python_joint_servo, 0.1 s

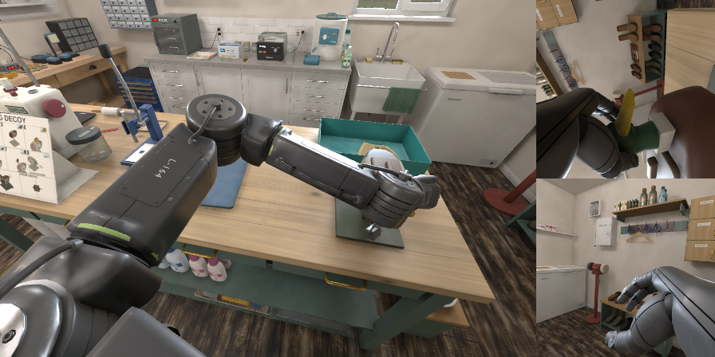R joints -15 37 19 131 -2 -53 82, 484 -414 1079, 79 8 -61, 45 -76 48, 34, tips 12 16 104, 20 62 105, 5 62 105, -8 33 55, -18 32 50. L joints 98 15 -103 105 26 -59 19, 564 -86 1130, 83 20 -52, -23 97 1, 26, tips 5 -19 103, 17 -55 104, 7 -59 104, -8 -36 46, -18 -35 43. Torso joints 798. Base. Head 27 42. Camera 121 36 1475, 66 34 -67, 45 -89 0
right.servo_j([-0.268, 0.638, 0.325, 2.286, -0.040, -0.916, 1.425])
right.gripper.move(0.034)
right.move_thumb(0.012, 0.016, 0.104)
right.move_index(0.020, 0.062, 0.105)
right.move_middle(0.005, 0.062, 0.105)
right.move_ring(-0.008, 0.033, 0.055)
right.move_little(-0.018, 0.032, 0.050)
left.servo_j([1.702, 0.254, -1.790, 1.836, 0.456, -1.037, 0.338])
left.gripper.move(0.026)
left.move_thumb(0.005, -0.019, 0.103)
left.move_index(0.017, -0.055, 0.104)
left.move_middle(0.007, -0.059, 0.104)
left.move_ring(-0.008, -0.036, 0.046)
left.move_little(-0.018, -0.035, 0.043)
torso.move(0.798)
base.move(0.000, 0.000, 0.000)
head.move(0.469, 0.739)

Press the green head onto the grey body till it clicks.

right.servo_j([-0.263, 0.641, 0.323, 2.286, -0.038, -0.922, 1.425])
right.move_thumb(0.012, 0.015, 0.104)
right.move_middle(0.006, 0.062, 0.105)
right.move_little(-0.017, 0.032, 0.049)
left.servo_j([1.767, 0.267, -1.761, 1.786, 0.631, -0.976, 0.256])
left.gripper.move(0.012)
left.move_thumb(0.008, -0.035, 0.099)
left.move_index(0.017, -0.048, 0.102)
left.move_middle(0.006, -0.051, 0.102)
left.move_ring(-0.009, -0.035, 0.047)
torso.move(0.797)
